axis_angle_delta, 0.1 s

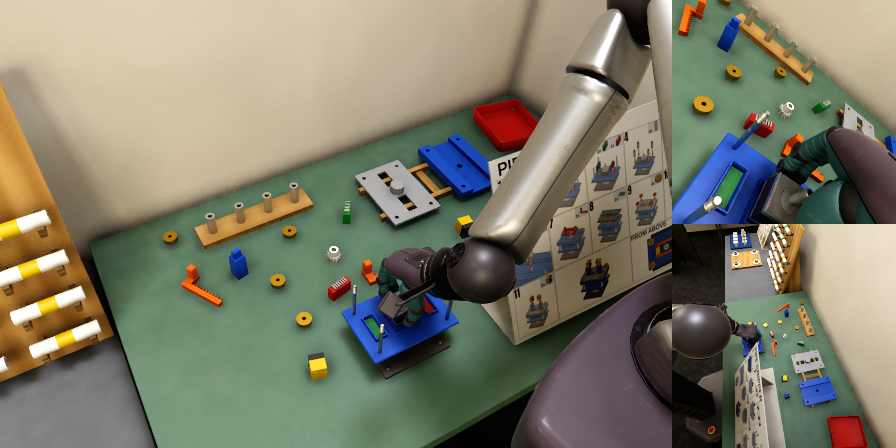R 405 34 73, 1 1 -100, 98 -18 1, 30, tips 16 20 124, 24 66 126, 6 65 124, -10 43 56, -22 42 51. Camera 64 433 807, 53 -43 -73, -63 -78 0

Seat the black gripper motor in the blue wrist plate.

position: -0.1 0.0 0.1; rotation: 0.29 0.90 -0.33 0.4; gripper: 1.5; thumb: 0.2 3.0 -0.9; index: -0.2 -1.4 -0.4; middle: -0.1 -1.2 -0.4; ring: 0.0 0.0 0.0; little: 0.0 0.0 0.0
